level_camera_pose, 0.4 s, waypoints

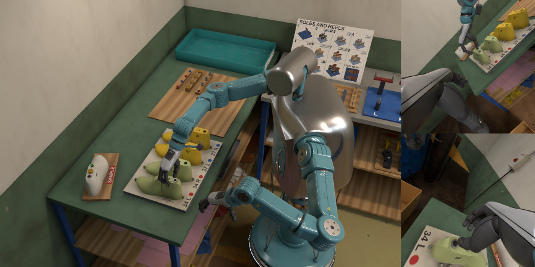R -157 1295 1153, 0 100 0, -68 0 -74, 26, tips 15 27 124, 24 67 125, 6 68 125. L 30 1249 940, 0 100 0, 91 0 -41, 96, tips 15 12 123, 21 -106 124, 4 -106 125. Base. Camera 2246, -2 67 74, 100 3 0
R461824538500600500432500426026t500500500i500500500m500500500 L508812485500600500591500459096t500500500i500500500m500500500 B500500500

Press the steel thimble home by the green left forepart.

R460827538499600500432500426026
